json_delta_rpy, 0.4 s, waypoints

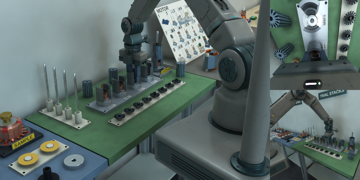R 620 -90 830, 0 -1 -100, -98 -20 0, 28. Camera -407 765 1407, 69 -58 -43, -65 -76 -1

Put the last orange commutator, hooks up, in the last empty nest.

{"arm": {"position": {"x": -0.3, "y": 0.5, "z": 2.5}, "rotation": {"roll": 0.2, "pitch": 0.1, "yaw": 0.0}, "grip": 0.36}}
